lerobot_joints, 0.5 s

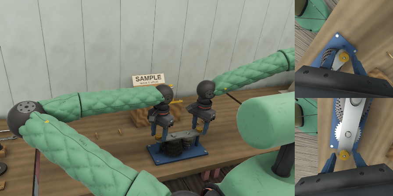R joints 134 37 -125 129 -66 66 143, 560 -99 112, 0 0 -100, 91 41 0, 50. L joints 109 45 -96 130 104 -87 -158, 559 110 113, 0 0 -100, 88 48 0, 50. Torso joints 486. Base. Camera -244 483 768, 83 -32 -47, -33 -94 6
{"right_j1.pos": 134.1, "right_j2.pos": 36.6, "right_j3.pos": -125.0, "right_j4.pos": 129.5, "right_j5.pos": -65.6, "right_j6.pos": 65.8, "right_j7.pos": 142.6, "right_grip.pos": 45, "left_j1.pos": 108.6, "left_j2.pos": 45.3, "left_j3.pos": -96.2, "left_j4.pos": 129.9, "left_j5.pos": 104.0, "left_j6.pos": -87.3, "left_j7.pos": -157.8, "left_grip.pos": 45, "t1.pos": 486.2, "forward.pos": 0.0, "left.pos": 0.0, "turn_left.pos": 0.0}

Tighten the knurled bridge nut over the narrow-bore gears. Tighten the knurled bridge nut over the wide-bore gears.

{"right_j1.pos": 135.5, "right_j2.pos": 37.7, "right_j3.pos": -124.0, "right_j4.pos": 129.1, "right_j5.pos": -63.7, "right_j6.pos": 67.7, "right_j7.pos": 141.3, "right_grip.pos": 45, "left_j1.pos": 110.0, "left_j2.pos": 45.8, "left_j3.pos": -95.1, "left_j4.pos": 129.5, "left_j5.pos": 106.1, "left_j6.pos": -88.6, "left_j7.pos": -158.3, "left_grip.pos": 45, "t1.pos": 486.8, "forward.pos": 0.0, "left.pos": 0.0, "turn_left.pos": 0.0}
